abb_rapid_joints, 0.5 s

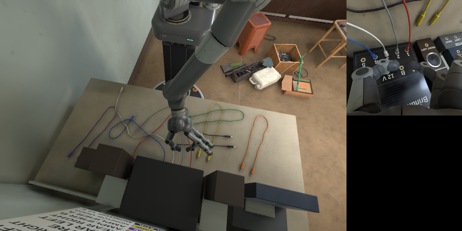R joints -48 61 -37 124 -7 -62 -6, 634 166 120, 67 30 -68, -9 94 33, 22, tips 0 -24 158, 30 125 157, 0 21 160, -30 124 157. Torso joints 897. Base. Camera 817 158 863, -42 -10 -90, -22 98 0
MoveAbsJ [-47.5,61.0,-36.9,124.2,-7.5,-61.6,-5.6], vmax, fine, tool0;
g_MoveTo 21.7;
Set_thumb [0.0,-23.7,157.8];
Set_index [30.3,124.7,157.1];
Set_middle [0.0,21.3,160.2];
Set_ring [-30.3,124.4,156.8];
Set_torso [897.4];
Set_base [0.0,0.0,0.0];

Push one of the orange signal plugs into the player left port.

MoveAbsJ [-67.1,58.9,-37.4,114.0,-4.7,-25.7,-8.3], vmax, fine, tool0;
g_MoveTo 21.5;
Set_thumb [0.0,-23.8,157.2];
Set_index [30.3,124.7,157.2];
Set_middle [0.0,21.1,160.2];
Set_ring [-30.3,124.2,156.6];
Set_base [0.2,0.0,0.0];
